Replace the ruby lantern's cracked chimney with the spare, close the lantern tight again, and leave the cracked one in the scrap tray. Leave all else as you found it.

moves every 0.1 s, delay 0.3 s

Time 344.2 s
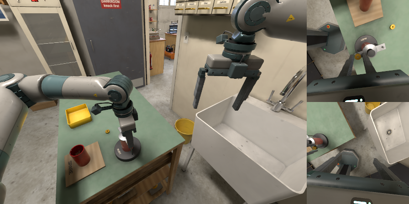C536 R555568332500600500600500493128e631514296 L474615329500600500462500592036e390551331

L500499499
hold
L500499499500500500495
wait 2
L500499499500479500504
L500499499500457500500e501496500
L500499499500440500500
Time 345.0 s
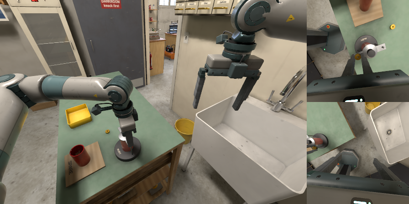C536 R555568332500600500600500493128e631514296 L474615329500600500462500592024e390551331

L500499499500435500500
L500499499500434500500e502495500
L500499499500434500500
L500499499500434500500
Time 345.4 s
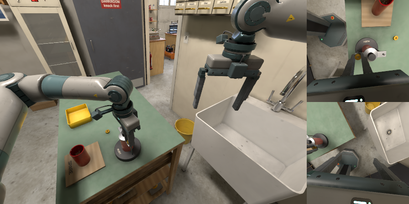C536 R555568332500600500600500493128e631514296 L474615329500600500424500565024e390550331

L500499499500434500500e502495500
L500499499500434500500
L500499499500434500500
L500499499500434500500e502496500
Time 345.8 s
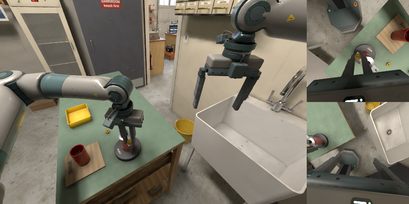C536 R555568332500600500600500493128e630514297 L474615329500600500400500493024e390548331

L500499499500434500500
L500499499500434500500e499492499
L500499499500434500500
L500499499500434500500
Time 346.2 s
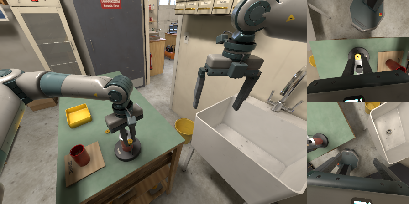C536 R555568333500600500600500493128e631514297 L474615329500600500434500425024e390546330

L500499499500434500500
L500499499500434500500e501495500
L500499499500434500500
L500499499500434500500
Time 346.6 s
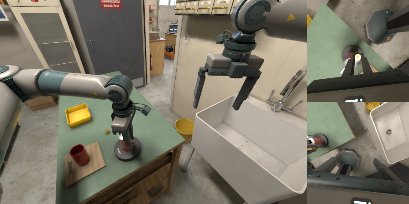C536 R555568333500600500600500493128e630514296 L474615329500600500505500400024e390544330

L500499499500433500500e500495499
L500499499500433500500
L500499499500434500500
L500499499500434500500e500493499
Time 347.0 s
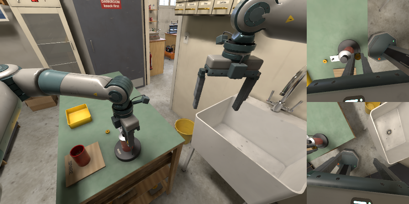C536 R555569333500600500600500493128e631514297 L474616329500600500566500425024e390543330

L500499499500434500500
L500499499500434500500
L500499499500434500500
L500499499500434500500e500493499
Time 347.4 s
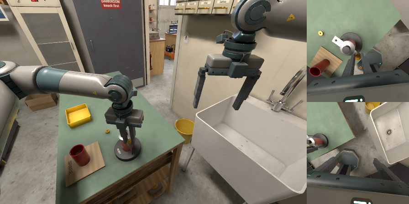C536 R555568333500600500600500493128e630514296 L474615329500600500600500503024e390540329

L500499499500437500500
L500499499500455500500
hold
hold
